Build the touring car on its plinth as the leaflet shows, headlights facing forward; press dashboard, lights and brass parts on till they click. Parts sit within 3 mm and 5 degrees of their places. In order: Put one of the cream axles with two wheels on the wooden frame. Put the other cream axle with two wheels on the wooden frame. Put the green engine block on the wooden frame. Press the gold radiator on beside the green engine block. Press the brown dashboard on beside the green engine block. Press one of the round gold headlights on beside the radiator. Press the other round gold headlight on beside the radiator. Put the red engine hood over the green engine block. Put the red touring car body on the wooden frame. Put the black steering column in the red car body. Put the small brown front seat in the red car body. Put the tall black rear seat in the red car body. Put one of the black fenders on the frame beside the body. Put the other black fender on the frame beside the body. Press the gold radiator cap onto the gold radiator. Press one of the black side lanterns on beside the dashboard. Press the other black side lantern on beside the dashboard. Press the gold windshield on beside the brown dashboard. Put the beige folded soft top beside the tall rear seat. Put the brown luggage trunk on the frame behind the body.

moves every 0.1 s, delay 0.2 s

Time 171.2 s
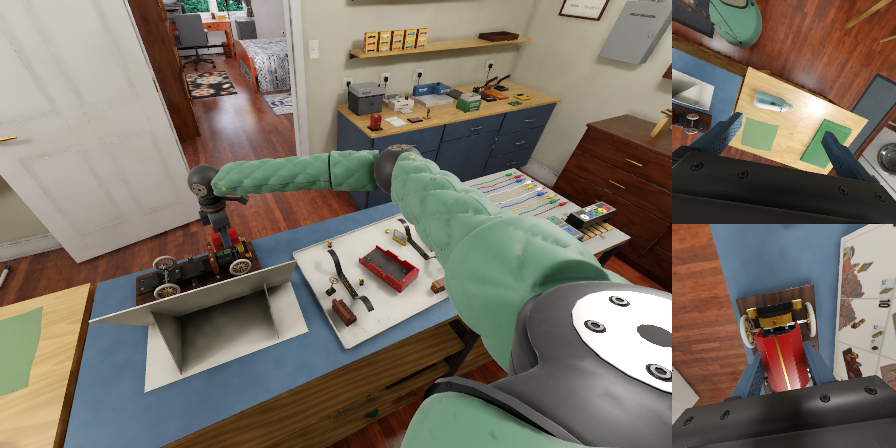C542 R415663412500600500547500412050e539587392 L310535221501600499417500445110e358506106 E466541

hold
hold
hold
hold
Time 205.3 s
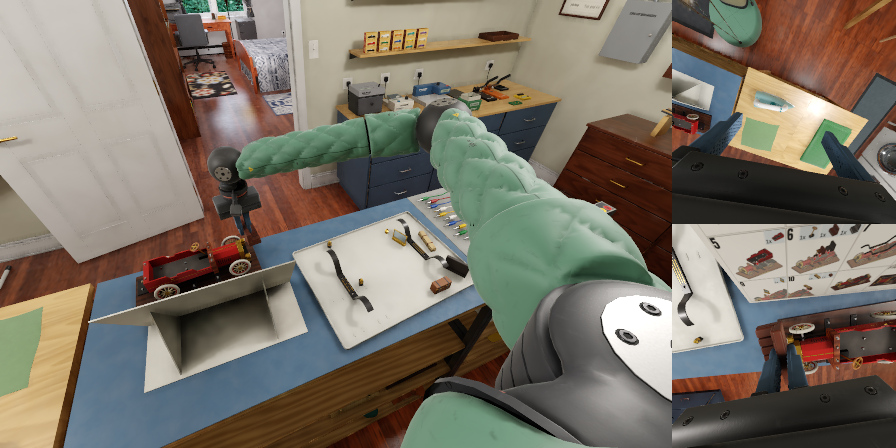C542 R434645403500600499413500451010e561563396 L309535221500600499417500445110e357506106 E466541

R435507493501502501500
R436508490
R437510488501502501500
R445515489501502500500
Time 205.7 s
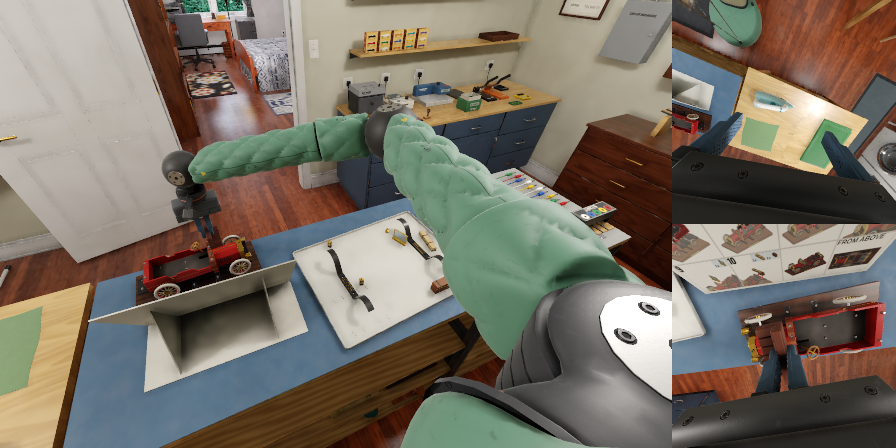C542 R406648402500600500411500454010e534565395 L310534221500600499417500445110e358506106 E466541

R457522491
R475530494500501501500
R490534497
R500530500
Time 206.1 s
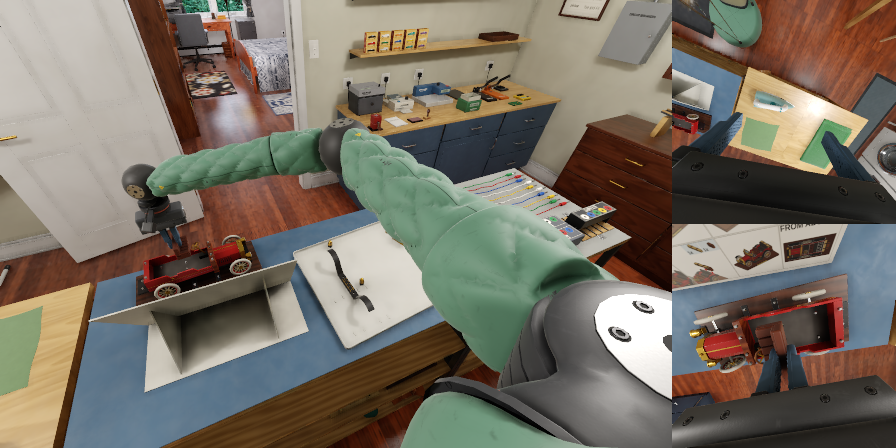C542 R384655398500600500411500455010e510571389 L310534221501600499417500445110e358506107 E466541

R502523499
R503511500
hold
hold
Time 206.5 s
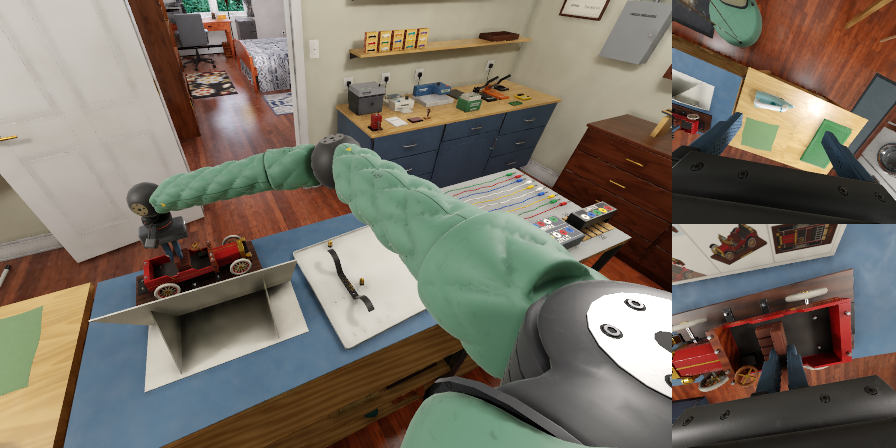C542 R382667397499600500410499456010e505578386 L310534221500600499417500445110e358506106 E466541

hold
hold
R502499499
R503500499
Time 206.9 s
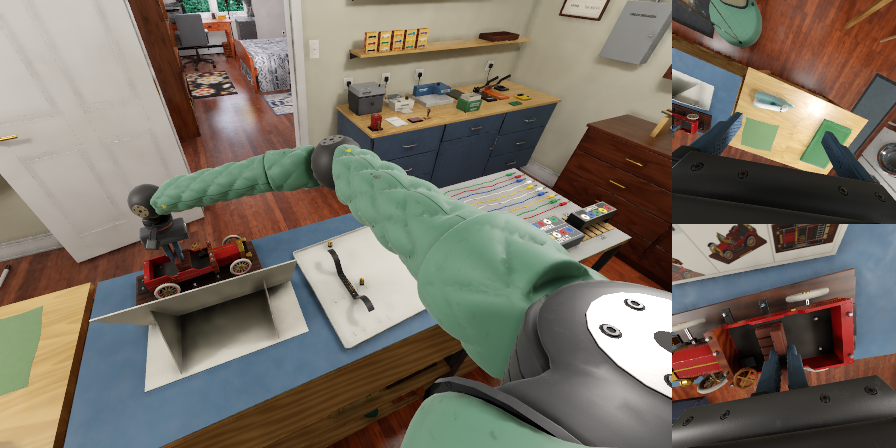C542 R382668397499600500410500456010e505578386 L310534221501600500417500445110e358506107 E466541

R503502499501499499500
R502503499
R501504499500500500500
R502504500
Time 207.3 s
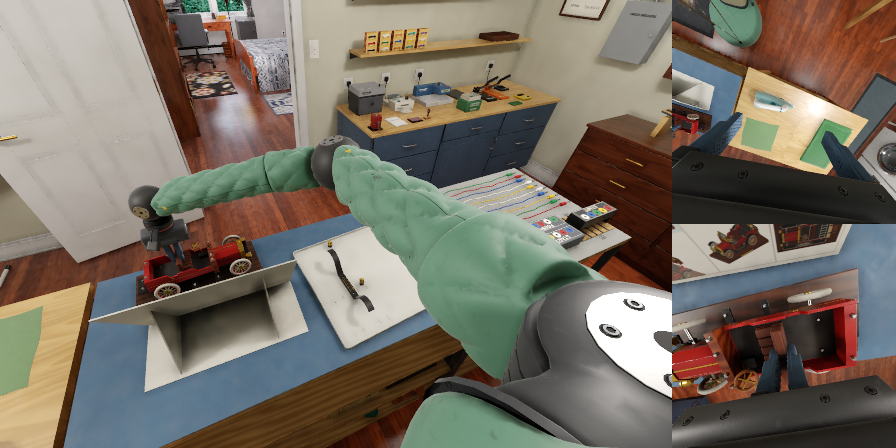C542 R383669397500600501411501455010e505579386 L310534222500600499417500445110e358506106 E466541

R502504500
R501503500
R501501499
hold
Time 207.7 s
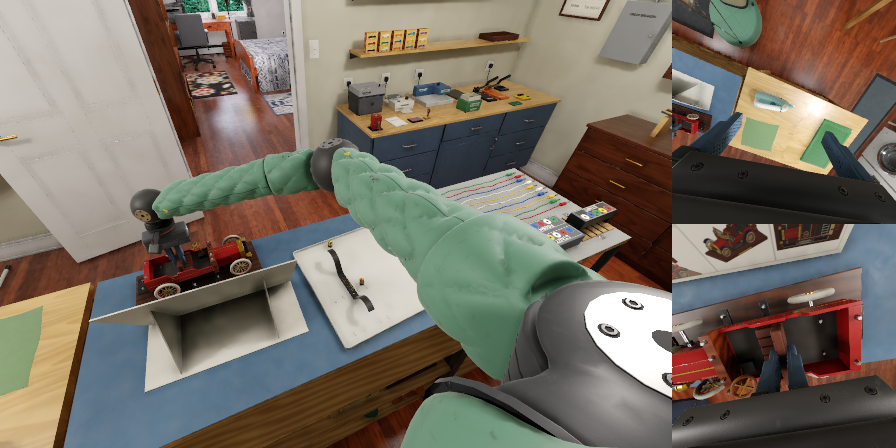C542 R383671397500600500410500456010e505580386 L310534222500600500417500445110e358506107 E466541

hold
R502500499500500500510
R502500499500500500506
hold
hold
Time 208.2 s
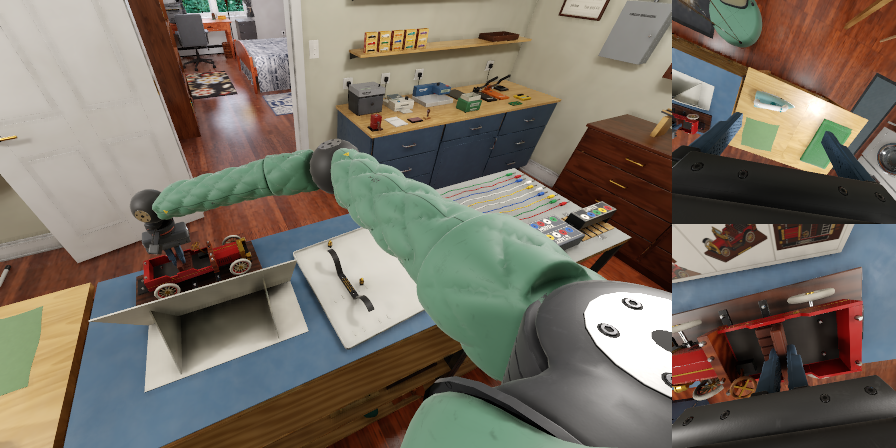C542 R383671397500600500410500456018e504580386 L310534222500600500417500445110e358506107 E466541

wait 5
R501498500
hold
hold
R502498499
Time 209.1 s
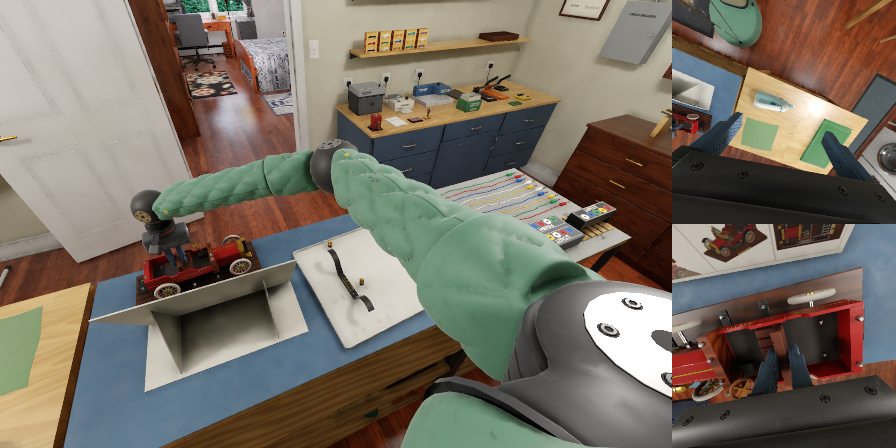C542 R383672397500600500410500456016e505580386 L310534222500600500417500445110e358506107 E466541

R502496499
R502486500
R503474500
R513467501500504500500
R526468501500509500500
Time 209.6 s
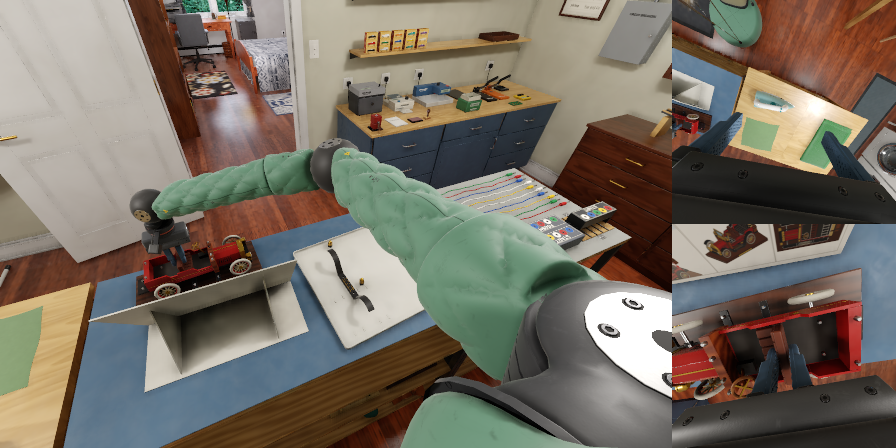C542 R383670397500600500410500455016e505579386 L310534222500600500417500445110e358506106 E466541

R543478502500514500500
R556490502500519500509e544492513
R566500504500522500500
R568503504500523500500
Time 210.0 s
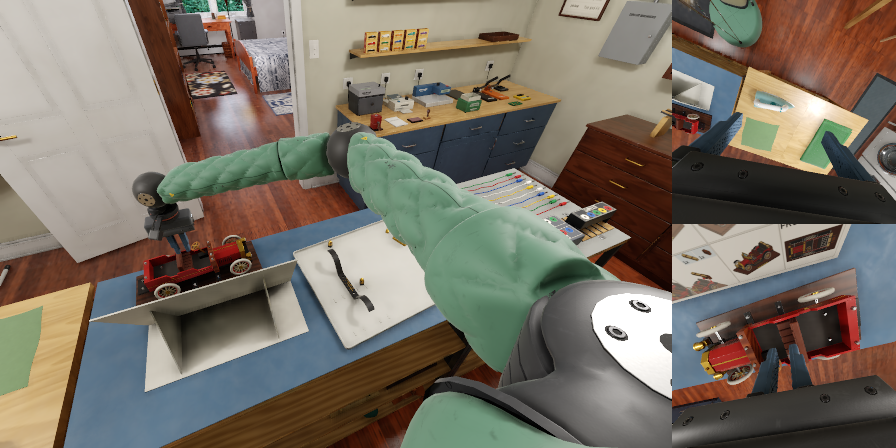C542 R392658398500600501406500466016e517573391 L310534222501600500417500445110e358506107 E466541

R570505503499524500500
R569504503499525500500
R571504503500525500500
R570504502500524500500
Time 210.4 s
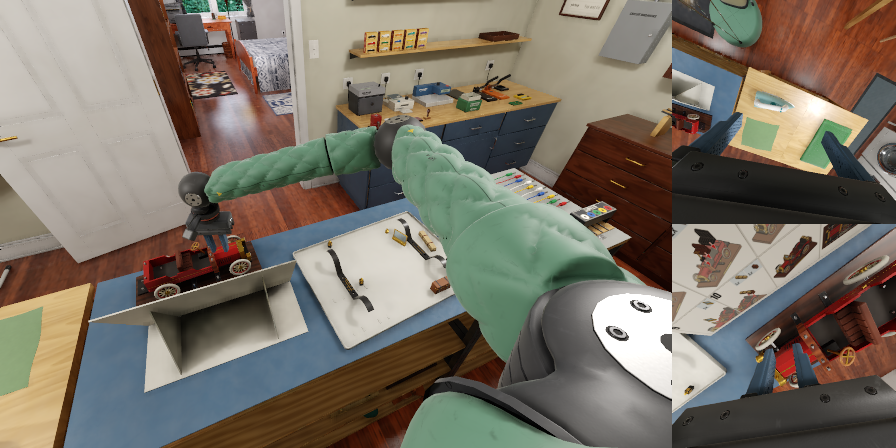C542 R419659399500600501400500499025e543571395 L310534221500600500417500445110e357506106 E466541

R572504503499524500500
R572504504499525500500e559499491
R571504504500524499500e556495489
R571505504500524499500
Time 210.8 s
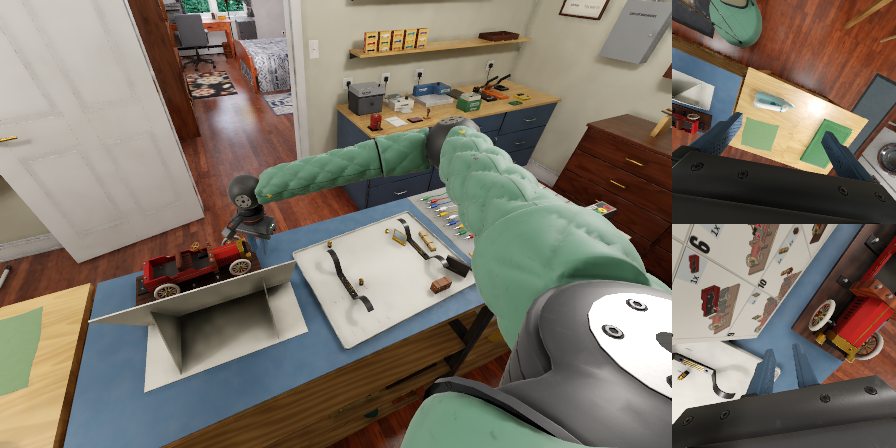C542 R449661400500600501406499535025e571572394 L309535221501600500417500445110e357506106 E466541

R570504503499524500500
R570504503499524500500
R571504504500525500500
R570504503500525500500
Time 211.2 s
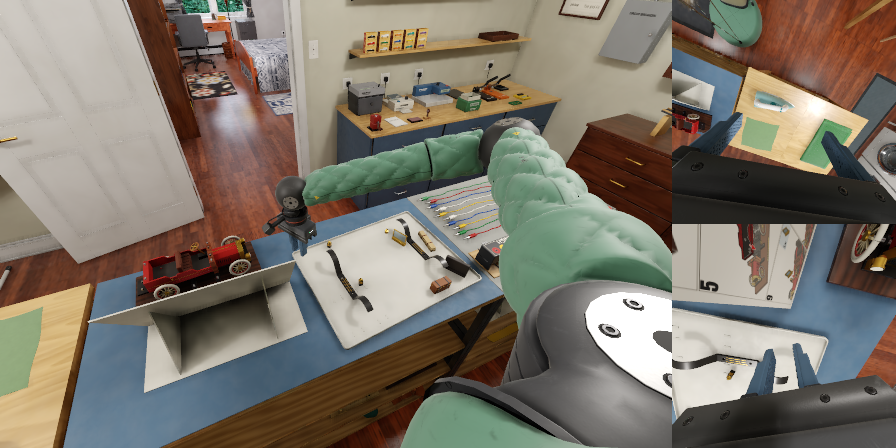C542 R478664401500600500424500565025e598570387 L309535221500600500417500445110e356506107 E466541

R569504503500524500500e549491473
R571504504500524499500
R570504503500524500500
R570505503500524500500
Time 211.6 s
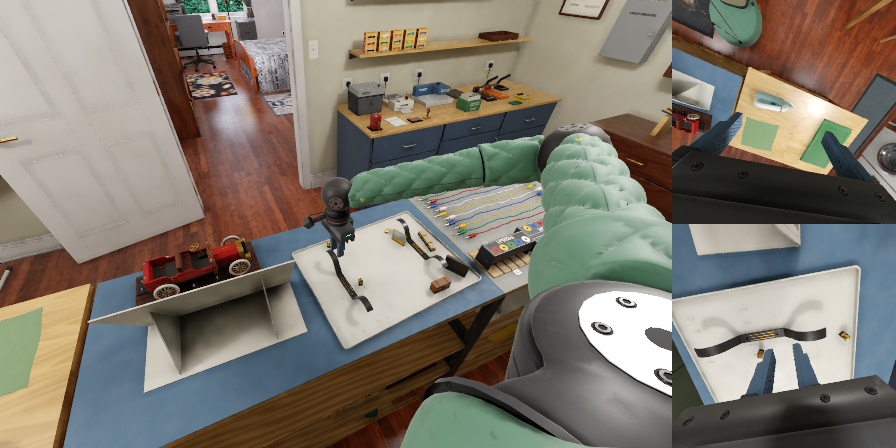C542 R506666403500600500452500588025e622567375 L308535222500600500417500445110e356507107 E466541

R569504503500524500500
R570504504500524500500
R571504503500524500500
R569504503500524500500
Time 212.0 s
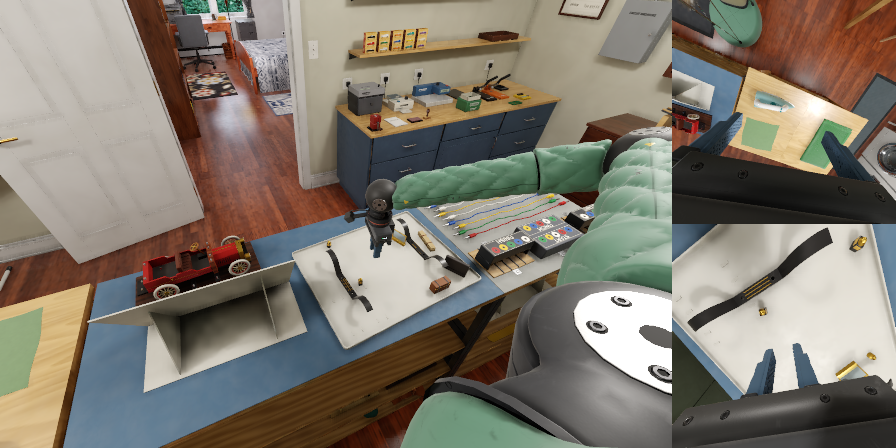C542 R535668404500600500486500599025e643563359 L308535222500600500417500445110e355507107 E466541

R570504503500524499500
R569504503500524499500
R570504503500524500500
R565504502500523500500e520491470 Le496501504
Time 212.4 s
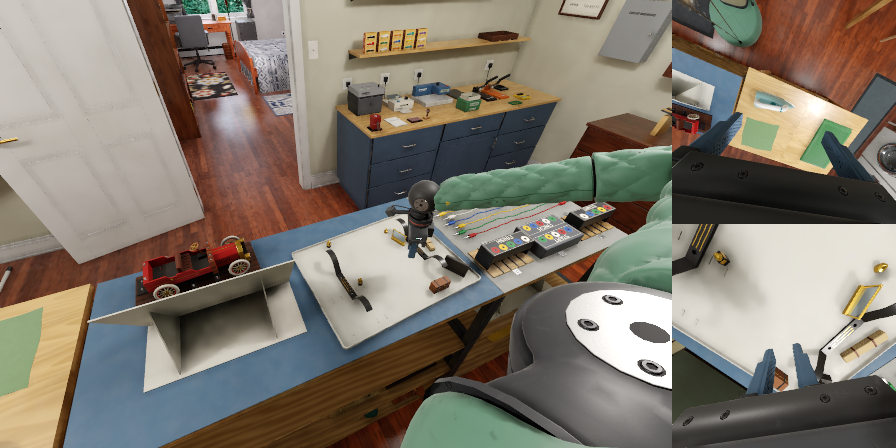C542 R564670406500600500521500598025e657557343 L308535222500600500417500445110e355507108 E466541

R560507502500521500500
R546509502500516500500
R534512501500511499500
R518512501500507500500
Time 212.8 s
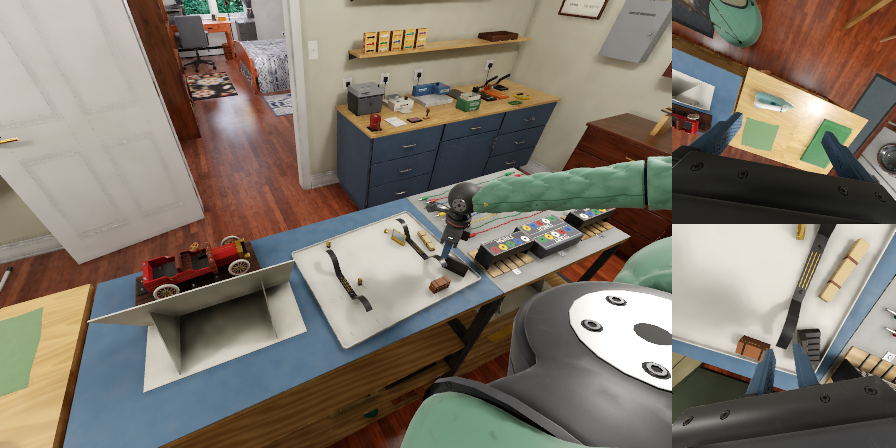C542 R591673407500600500552500585025e666552330 L308534222500600500417500445110e354507108 E466541

R508508500
R503502499
hold
hold
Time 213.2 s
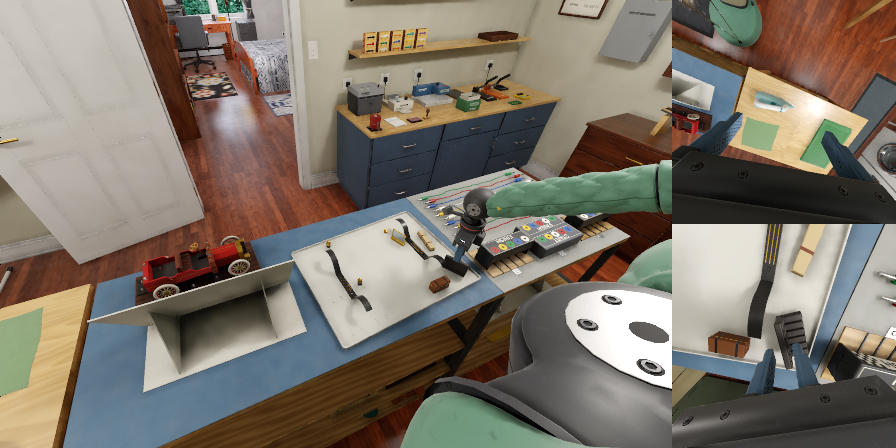C542 R601678408500600499562501578025e667551328 L308534222500600499417500445110e354507108 E466541

hold
hold
R499499499
R498499499
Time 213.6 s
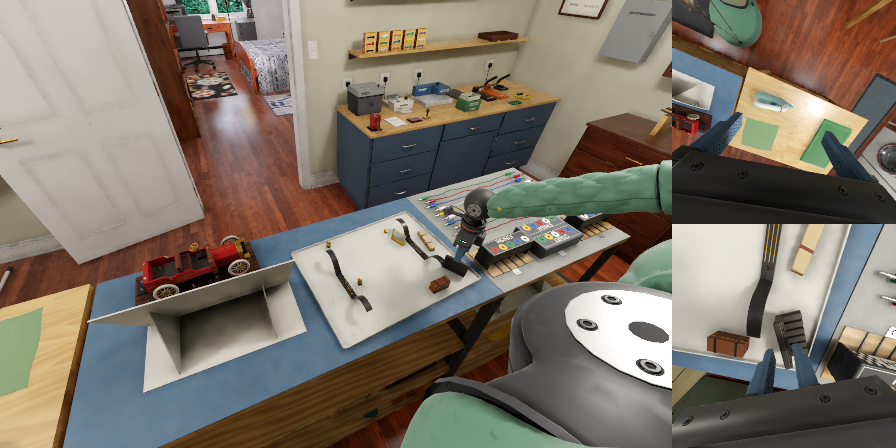C542 R602678408500600499562500579025e667551327 L308534222500600499417500445110e354507108 E466541

hold
hold
hold
R501504499
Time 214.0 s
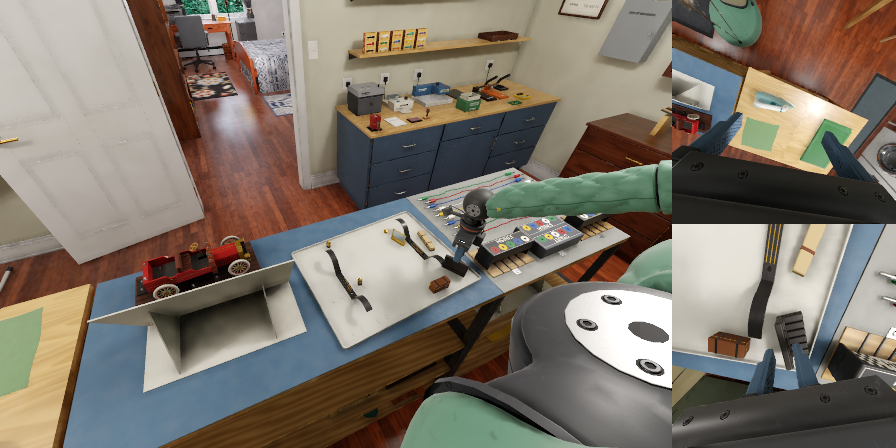C542 R601678408500600499562500579025e667551328 L308535222500600499417500445110e354507108 E466541

R501509499
R501514499
R500515500
R499512499
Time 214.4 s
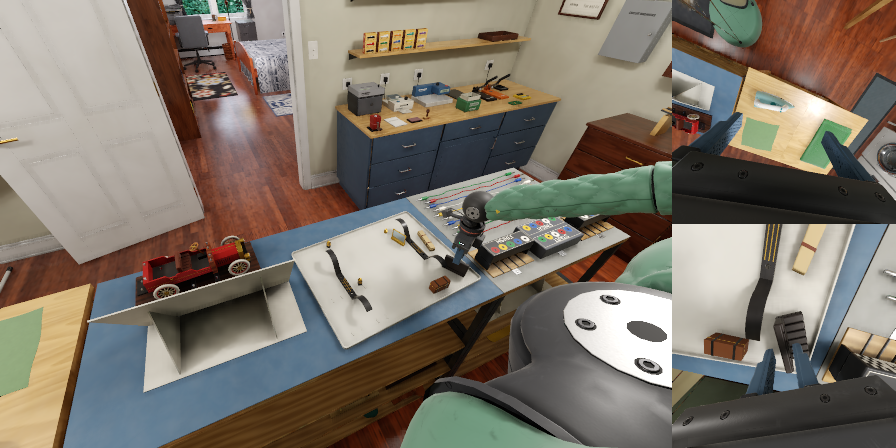C542 R601681408500600499562500579025e666552329 L308534222500600499417500445110e354507108 E466541

R500506499
R501502499
hold
R500498498
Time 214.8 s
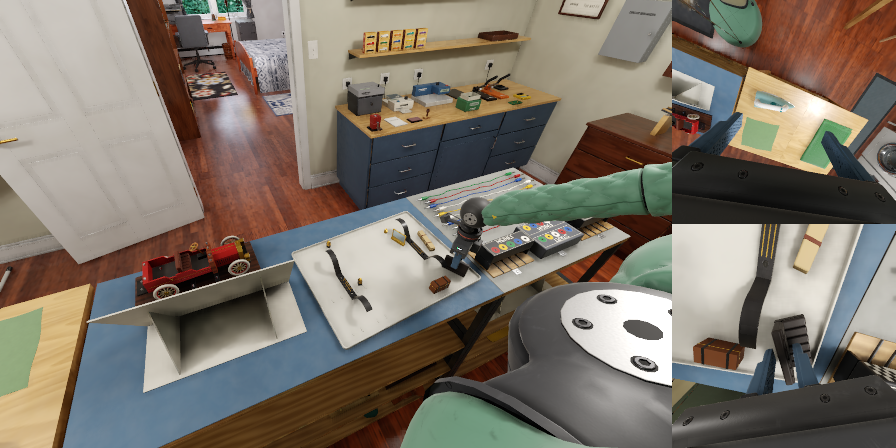C542 R601686408500600499562500579025e665553331 L308535222500600499417500445110e354507108 E466541

R500498498501500500475
hold
hold
hold
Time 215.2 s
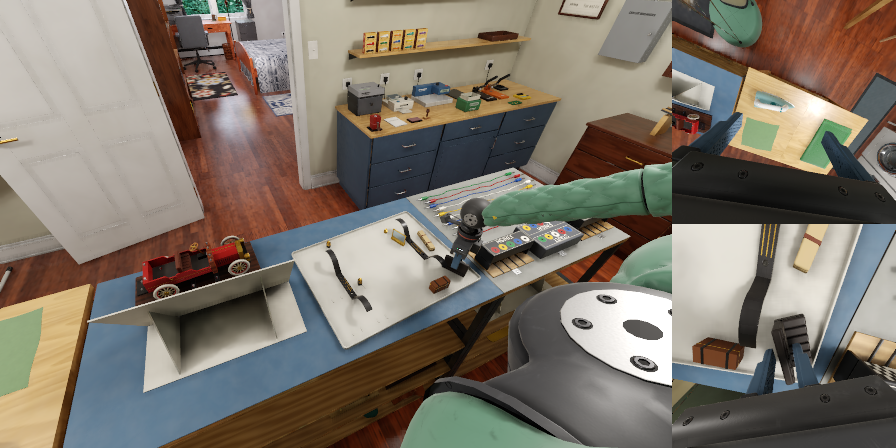C542 R601686408500600500562500579025e665553332 L308534222500600499417500445110e354507108 E466541

hold
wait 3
R500486499
R499472499
R498459499
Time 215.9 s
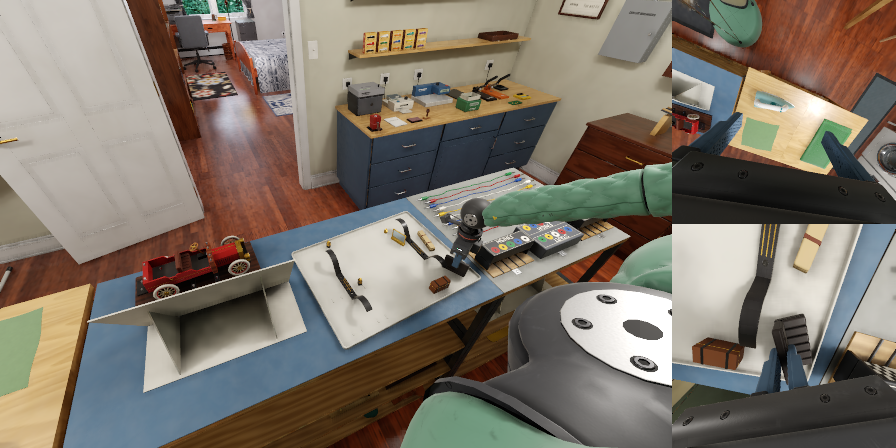C542 R601686408500600500562500579010e665553331 L308534222500600499417500445110e354507108 E466541

R493455498e509497485
R481463497500501499500
R464474496500502500500
R446484496500503500500
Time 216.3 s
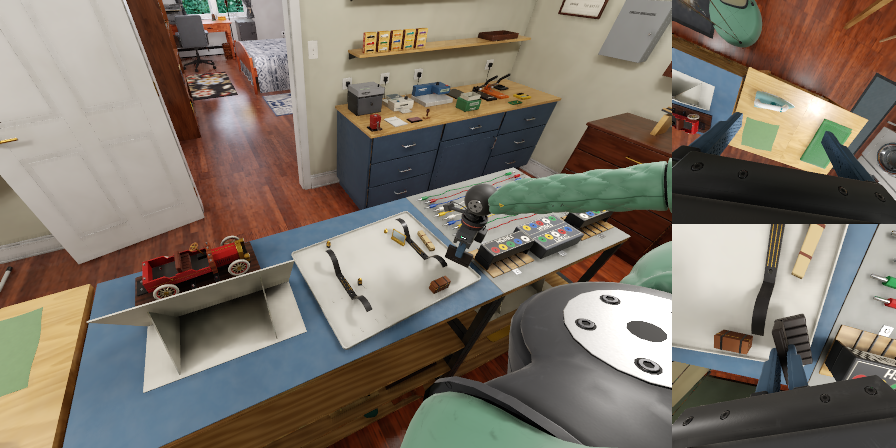C542 R600671408500600500562500579010e669550324 L308534222500600499417500445110e354507108 E466541

R434489495500504500500
R430492494500504500500
R430492493500504500500
R430492492500504500500
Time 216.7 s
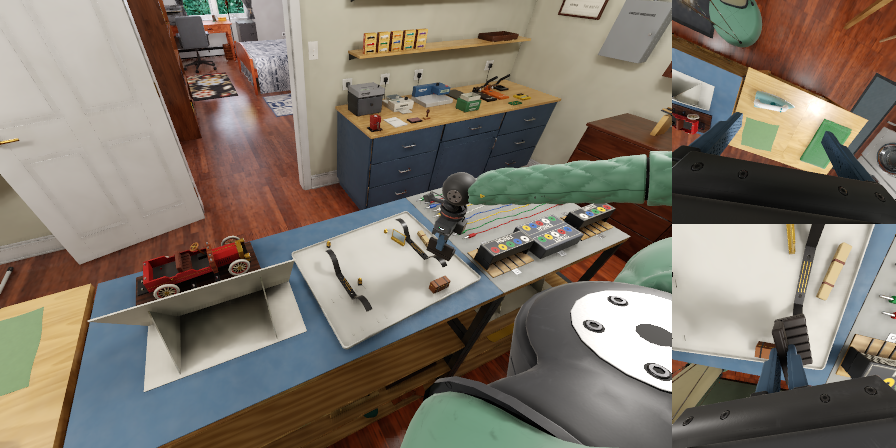C542 R579664407501600500565499576010e664553333 L308535223500600499417500445110e354507109 E466541

R429492492500503501500
R429492492500503501500e460515545
R430492493500504500500e456514545
R429492494500504500500e451511546
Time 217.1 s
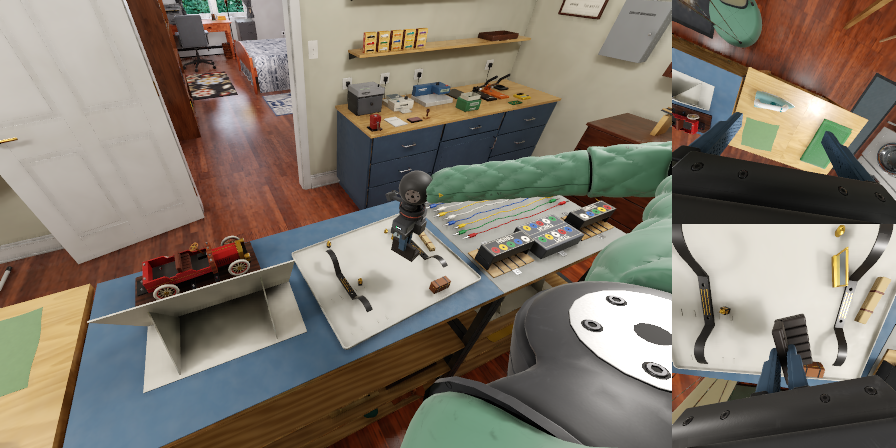C542 R550661404501600500569500572010e653558348 L308535222500600499417500445110e355507107 E466541

R430493494500504500500
R431492494500504500500
R429492492500503501500
R429492492500503501500
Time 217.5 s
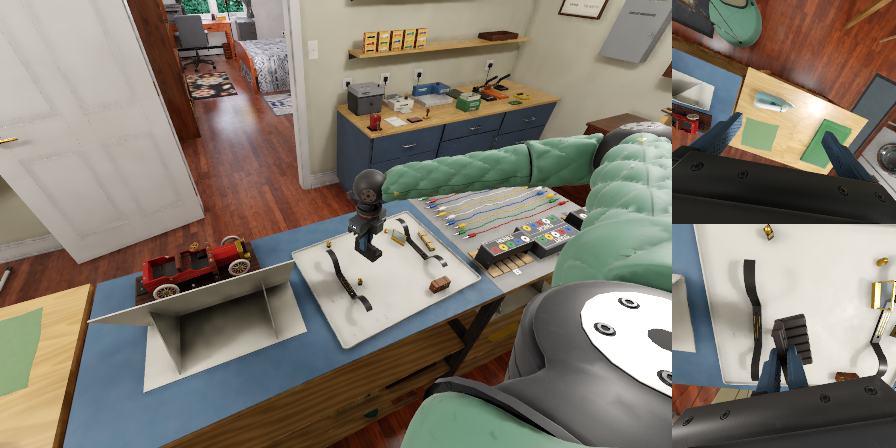C542 R520659402501600500573500568010e634563366 L308535222500600499417500445110e355507107 E466541

R431492493501504501500e436509534
R432492494501504500500
R429492494500504500500
R431493494500504500500
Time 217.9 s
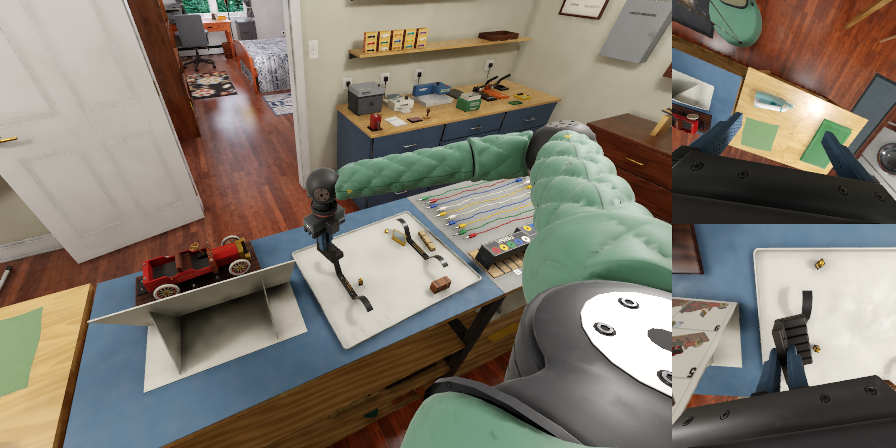C542 R491656399501600500577500564010e611568381 L308535222500600499417500445110e356506107 E466541

R429492494500504501500e429508520
R431492494500504501500e429505516
R431492493501503501500e428506512
R430492493501503500500e426505509
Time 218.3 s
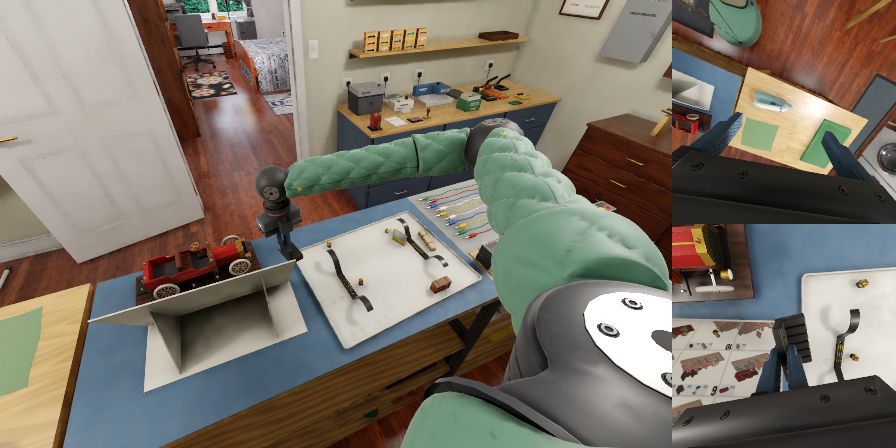C542 R460653396501600499580500559010e584571391 L309535221500600499417500445110e356506107 E466541

R431492494500504500500
R432492494500504501500
R431492494500504501500
R431492493501504501500
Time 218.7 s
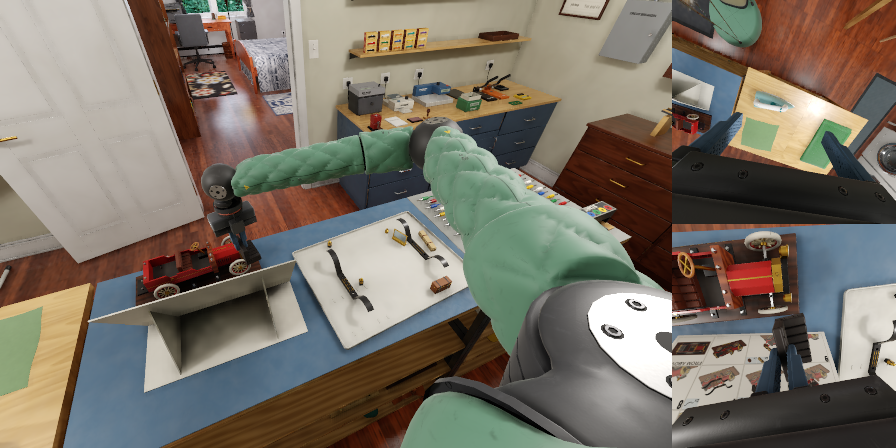C542 R430651394501600499584499555010e555572395 L309534221500600499417500445110e357506107 E466541

R430493493501504501500
R431496494501504501500
R433501494500503500500e425503479
R437508494500503500500
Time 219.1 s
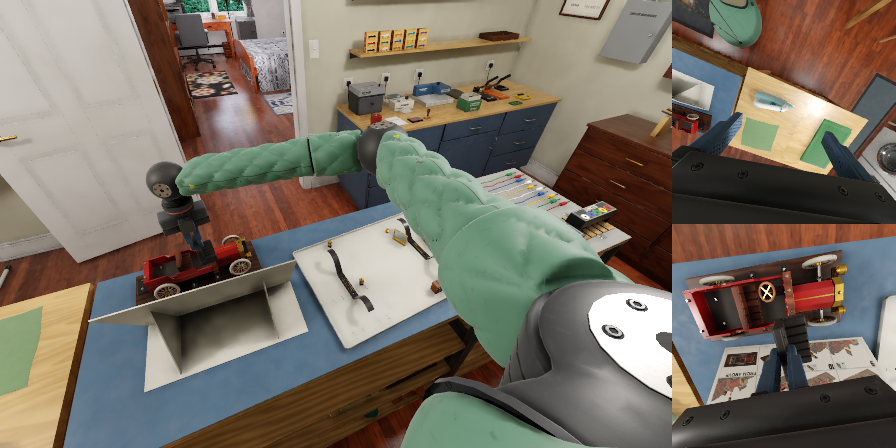C542 R401648392500600500587500550010e526574393 L310534221500600499417500445110e357506106 E466541

R441515495501503501500
R459524497501503501500
R476529499
R492528501
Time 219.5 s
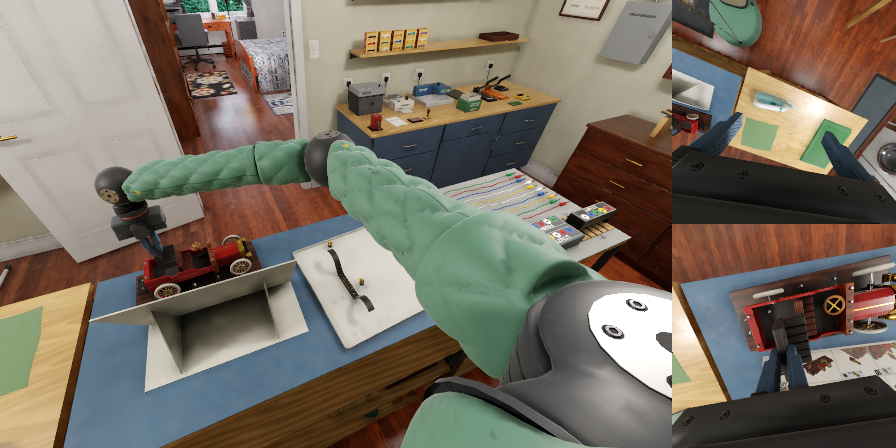C542 R373652389501600499589500546010e499576384 L310534221500600499417500445110e358506107 E466541

R500521501
R503512500
hold
hold
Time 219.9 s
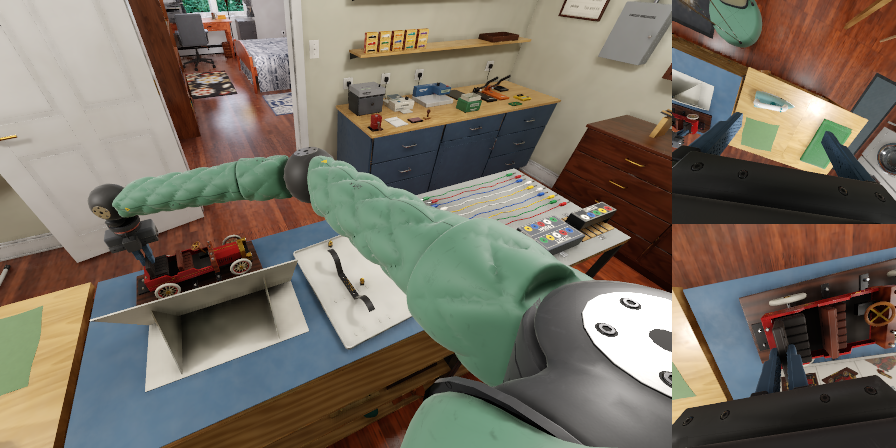C542 R367663389500600500590500544010e492582379 L311534222500600499417500445110e359506107 E466541

hold
hold
hold
R503498501
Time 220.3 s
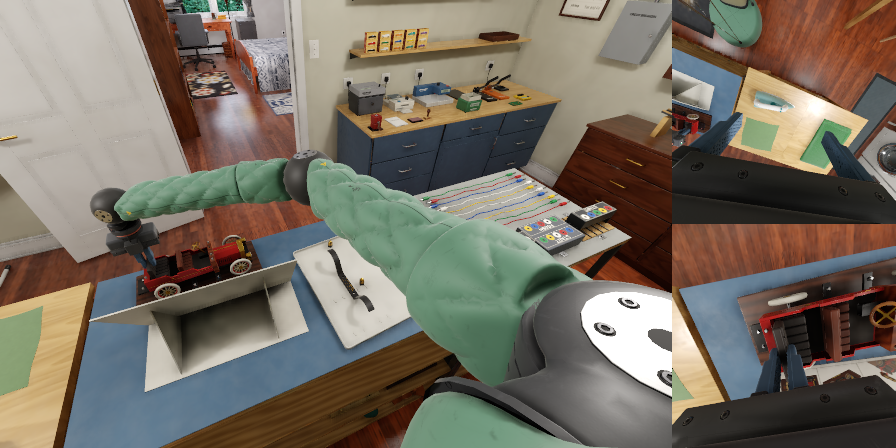C542 R366665389500600500590500545010e491583379 L310534221500600500417500445110e358506107 E466541

R504498501
R504498501
hold
hold
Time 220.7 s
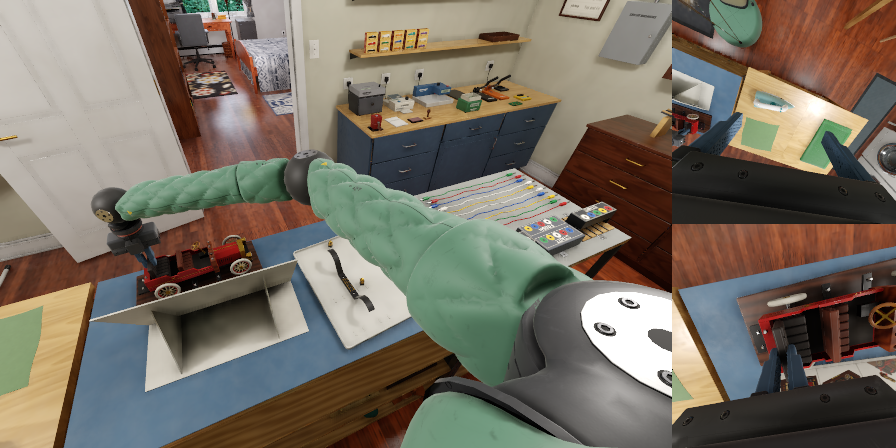C542 R367665389500600500590500545010e492583379 L310534222500600500417500445110e358506107 E466541

hold
R501498499
R499499498
R498500498
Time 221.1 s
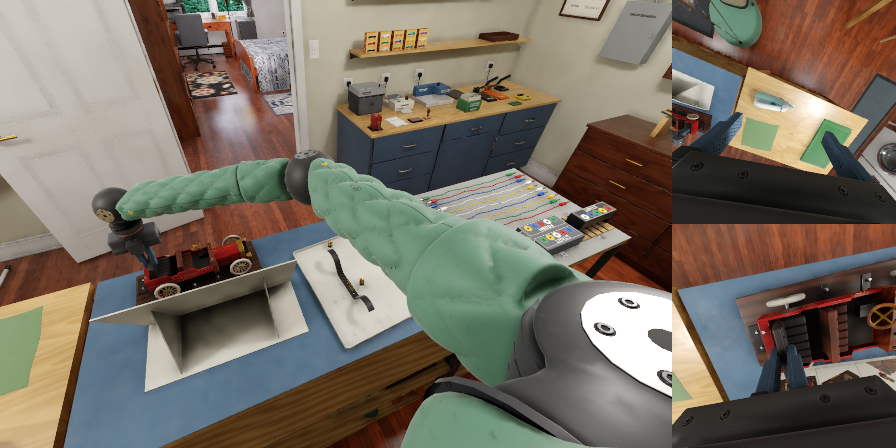C542 R367665390500600500590500545010e492583379 L310534222500600500417500445110e358506107 E466541

R499502498
R501503499
R502503500
R502502500
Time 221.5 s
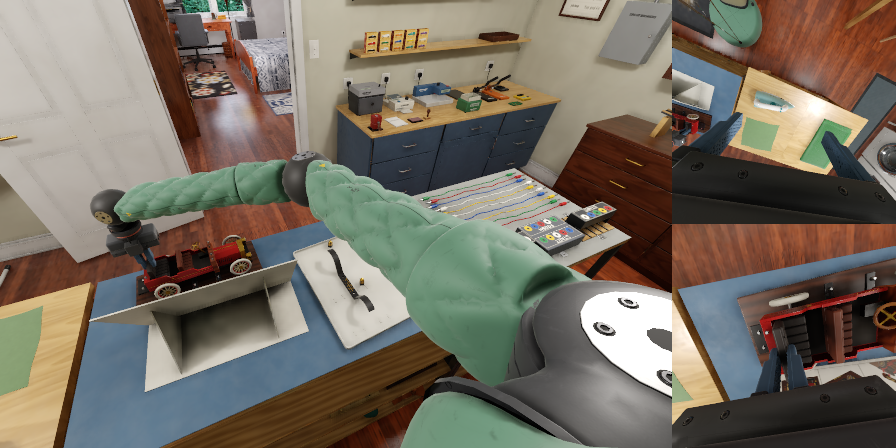C542 R366666389500600500590500545010e491584379 L310534222500600500417500445110e358506107 E466541

hold
hold
R502500500500500500510
R502500500500501500506
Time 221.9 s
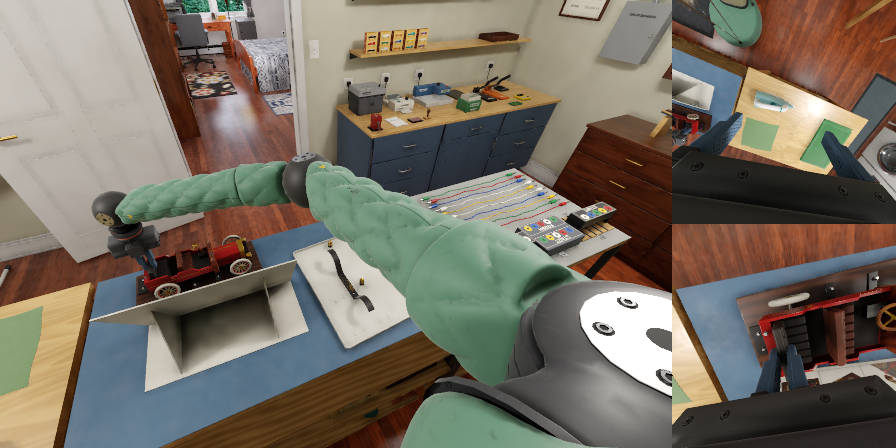C542 R366667389500600500590500545010e490584378 L310534222500600500417500445110e358506107 E466541

hold
hold
hold
hold
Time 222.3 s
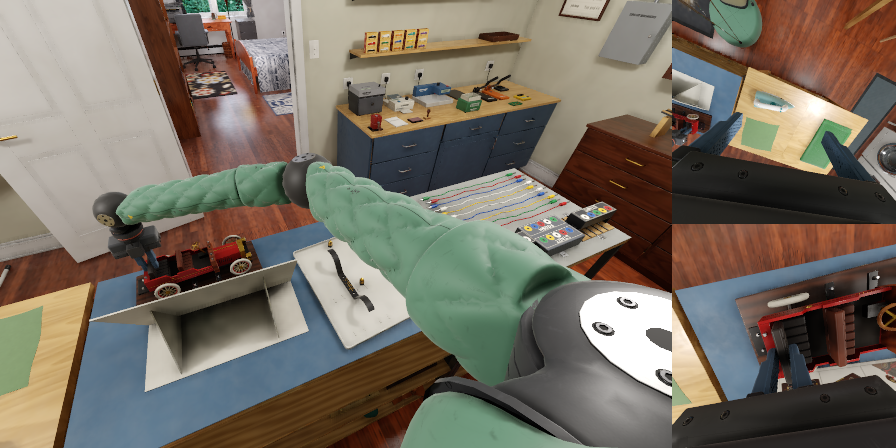C542 R366668389500600500590500544016e491585378 L310534222500600499417500445110e358506107 E466541

hold
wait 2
R501487499
R504476500
R515471508
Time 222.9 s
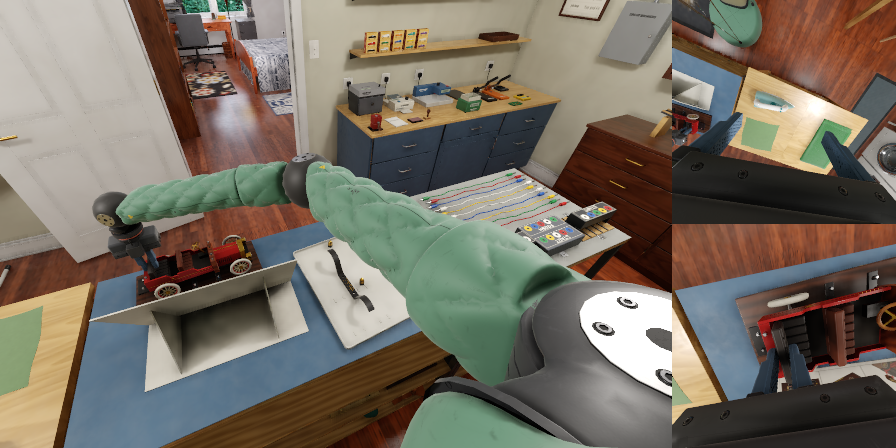C542 R366667389500600500590500544016e491584378 L310534222500600500417500445110e358506107 E466541

R531477516
R547483525499499500500
R558489531499499500518
R564494532
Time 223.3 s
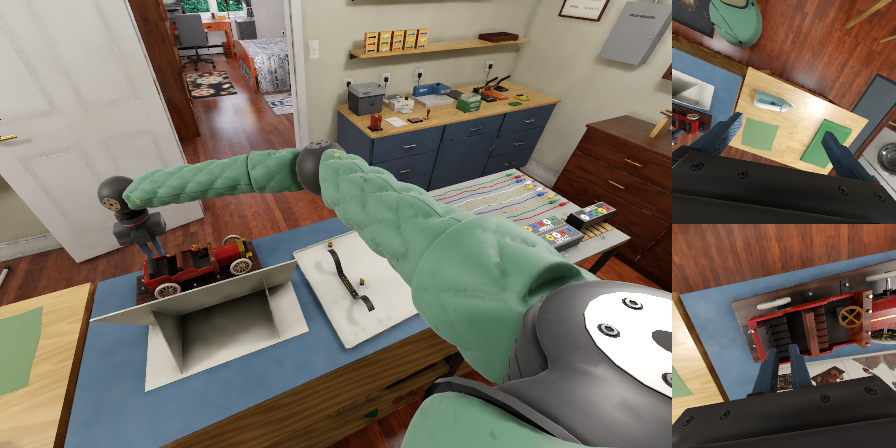C542 R375658394500600500590500544016e498579383 L310534222501600500417500445110e359506107 E466541

R567497532
R567501528
R567503525
R567505520
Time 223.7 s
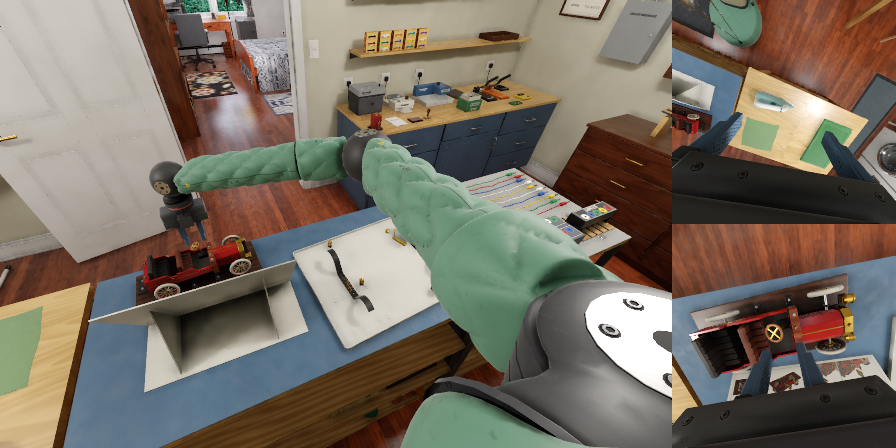C542 R400656407500600500590500545034e522577391 L310534221500600500417500445110e358506106 E466541

R570506517e555499504
R570508511e556498501
R572508506e558500498
R572509498e559500495
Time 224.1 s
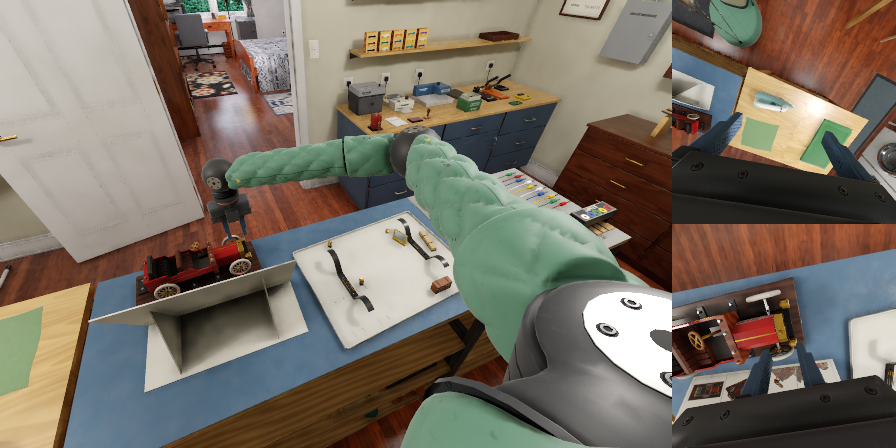C542 R429659415500600500590500545034e548577395 L310535221501600500417500445110e357506106 E466541

R572508491500499499500
R570508484
R568508478
R565507473
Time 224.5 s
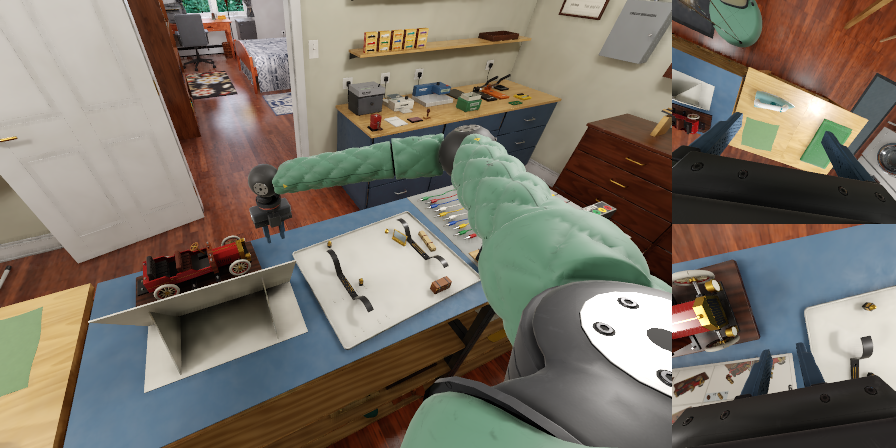C542 R458663413500600500589500545034e575576392 L309535221500600500417500445110e357506106 E466541

R565508469e556496481
R563510466e553495479
R560513463e548496478
R557515462e544497477
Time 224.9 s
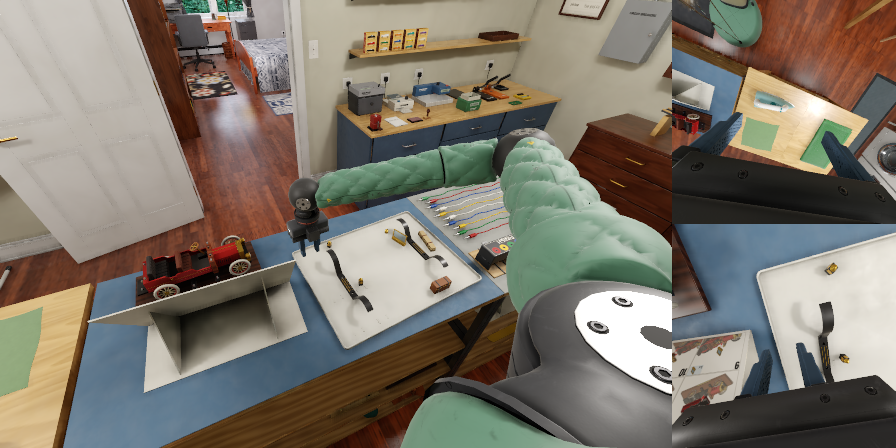C542 R485666401500600500589500545034e602574385 L309535221500600500417500445110e356507107 E466541

R554516463e542497476
R547517466e535498478
R538519471e525500483
R525518481
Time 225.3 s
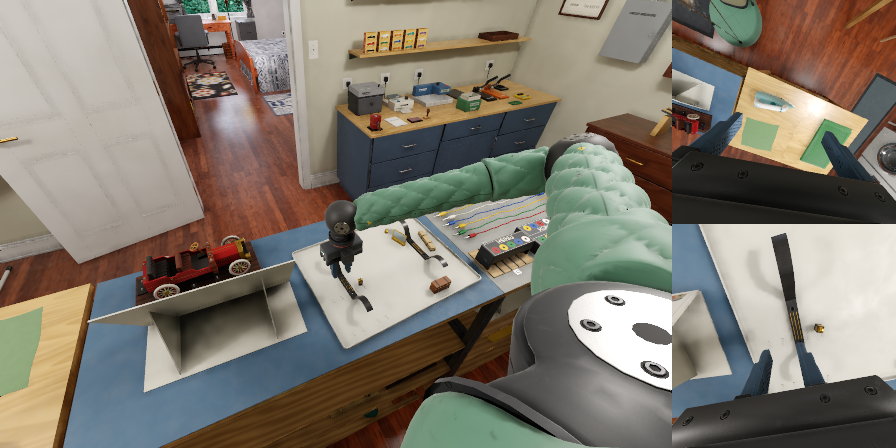C542 R508673386500600500589499545034e622572374 L308535222500600500417500445110e355507107 E466541

R515516489
R508509495
R503503498
hold
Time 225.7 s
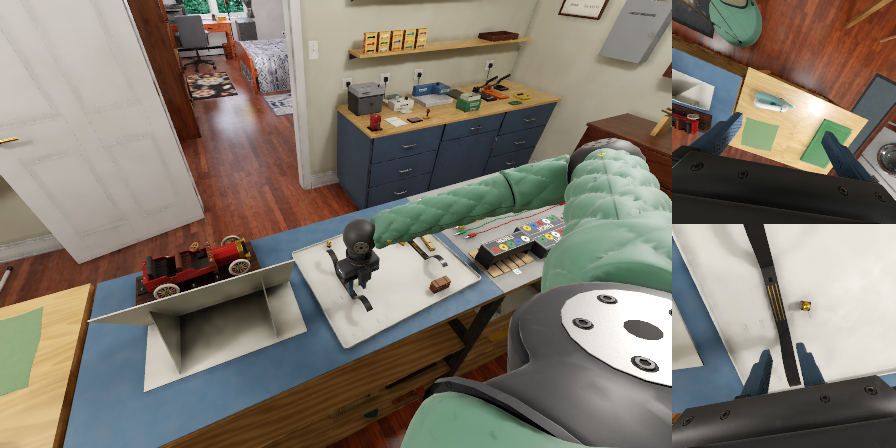C542 R517681379501600500589499545034e630572368 L308534222500600500417500445110e355507108 E466541

hold
hold
hold
hold
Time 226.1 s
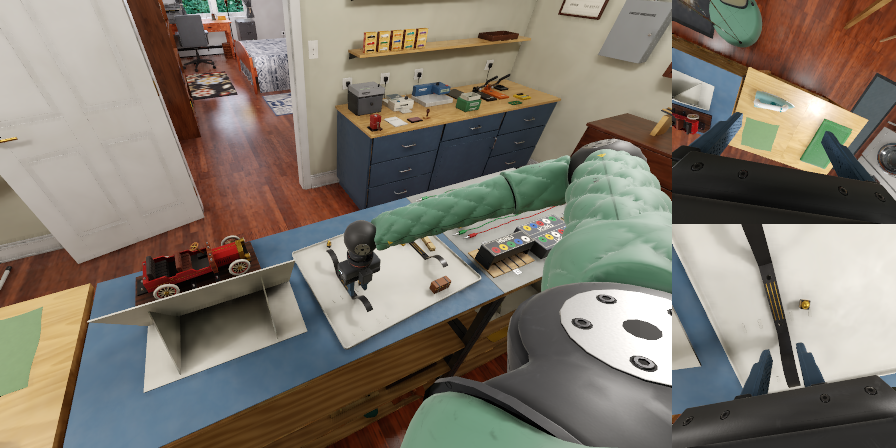C542 R518681378501600500589499545034e631572368 L308535222500600500417500445110e355507107 E466541

R500500500
hold
hold
hold
hold
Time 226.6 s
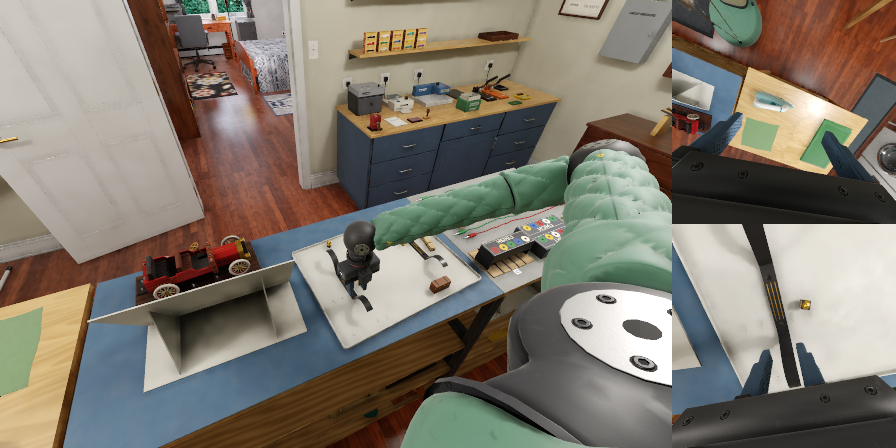C542 R517681378501600500589499545034e631572368 L308535222500600499417500445110e355507107 E466541

R502505500500499501500
R503513500
R503519500
R502520500
R501516500
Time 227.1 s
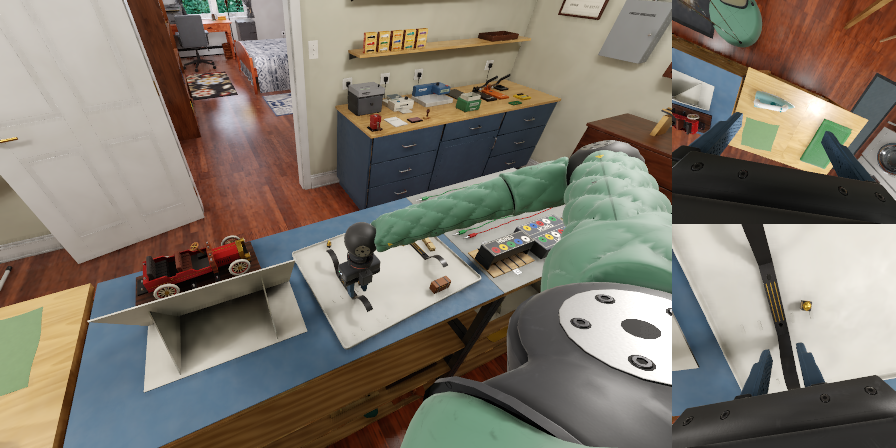C542 R518684378500600500589500546034e631573368 L308535222500600500417500445110e355507108 E466541

R501509499
R501503499
hold
R501499500500500500475
